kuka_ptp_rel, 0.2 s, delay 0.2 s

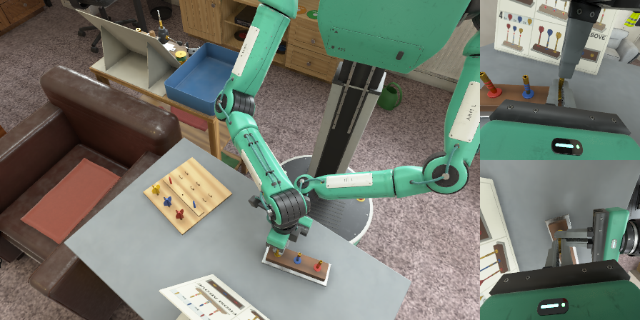R joints 37 13 -51 79 35 -94 138, 594 -69 104, 1 1 -100, -100 6 -1, 5. L joints 40 6 -101 70 -39 -70 -67, 594 -67 59, 96 -10 -27, -10 -99 -1, 8. Torso joints 843. Base. Camera 992 -23 1012, -55 -23 -80, -39 92 0

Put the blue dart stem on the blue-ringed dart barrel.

R: GRIP(22.4)
L: PTP_REL {A1 0.00, A2 -0.05, A3 0.01, A4 -0.05, A5 0.01, A6 0.01, A7 0.00}
L: GRIP(25.6)
